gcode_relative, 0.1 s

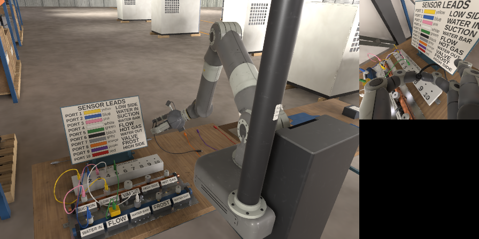R 677 56 252, 48 72 -51, 73 -65 -23, 7, tips 0 -18 157, 30 94 177, 0 12 159, -30 94 176. Base. Camera -364 541 898, 76 -47 -45, -51 -86 3

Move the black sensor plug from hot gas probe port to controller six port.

G91 G1 X4.0 Y18.9 Z-14.0 A-1.7 B-0.6 C2.1 S0.0
